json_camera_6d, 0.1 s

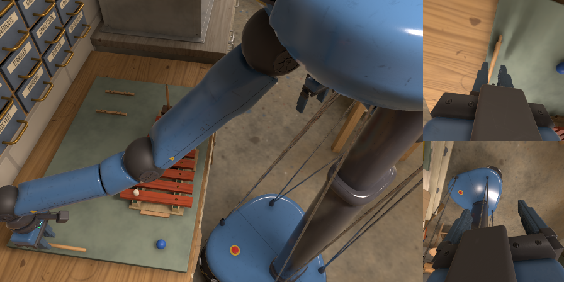R 361 -138 1146, -4 61 79, 83 -42 37, 94. L -454 273 865, -3 61 79, 6 -79 61, 23. Base. Camera 930, 4 -61 -79
{"right": {"position": [0.361, -0.138, 1.146], "rotation": [-0.555, -0.672, 0.490, 0.831, -0.418, 0.368], "gripper": 0.094}, "left": {"position": [-0.454, 0.273, 0.865], "rotation": [-0.998, -0.064, 0.015, 0.060, -0.789, 0.612], "gripper": 0.023}, "base": [0.000, 0.000, 0.000]}

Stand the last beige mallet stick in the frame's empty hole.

{"right": {"position": [0.361, -0.138, 1.146], "rotation": [-0.555, -0.672, 0.490, 0.831, -0.418, 0.368], "gripper": 0.094}, "left": {"position": [-0.457, 0.278, 0.867], "rotation": [-0.989, -0.138, 0.048, 0.138, -0.781, 0.610], "gripper": 0.023}, "base": [0.000, 0.000, 0.000]}
